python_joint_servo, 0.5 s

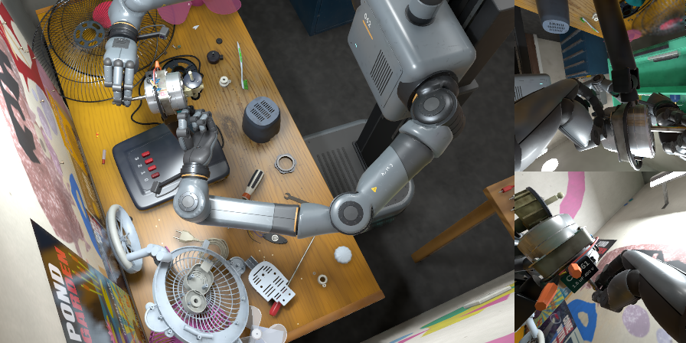R joints 62 38 -22 70 122 -51 -61, 731 -35 397, 34 74 -57, 11 57 81, 1, tips 17 39 123, 24 55 124, 6 56 124, -14 43 56. L joints 60 41 -58 60 -7 86 -67, 606 14 380, 2 -77 64, 65 49 57, 0, tips 17 -40 107, 24 -50 109, 6 -44 68, -13 -42 60. Torso joints 594. Base. Camera 675 587 1384, -16 -35 -93, -94 33 4
right.servo_j([1.074, 0.667, -0.390, 1.225, 2.137, -0.885, -1.070])
right.gripper.move(0.001)
right.move_thumb(0.017, 0.039, 0.123)
right.move_index(0.024, 0.055, 0.124)
right.move_middle(0.006, 0.056, 0.124)
right.move_ring(-0.014, 0.043, 0.056)
left.servo_j([1.047, 0.716, -1.016, 1.055, -0.126, 1.503, -1.162])
left.gripper.move(0.000)
left.move_thumb(0.017, -0.040, 0.107)
left.move_index(0.024, -0.050, 0.109)
left.move_middle(0.006, -0.044, 0.068)
left.move_ring(-0.013, -0.042, 0.060)
torso.move(0.594)
base.move(0.000, 0.000, 0.000)

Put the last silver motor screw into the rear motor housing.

right.servo_j([1.070, 0.671, -0.391, 1.234, 2.139, -0.885, -1.064])
right.gripper.move(0.000)
right.move_thumb(0.022, 0.065, 0.111)
right.move_index(0.023, 0.038, 0.116)
right.move_middle(0.006, 0.043, 0.118)
right.move_ring(-0.013, 0.043, 0.056)
left.servo_j([1.048, 0.718, -1.015, 1.056, -0.126, 1.503, -1.162])
left.move_thumb(0.018, -0.046, 0.104)
left.move_index(0.023, -0.043, 0.105)
left.move_middle(0.006, -0.045, 0.064)
left.move_ring(-0.013, -0.043, 0.057)
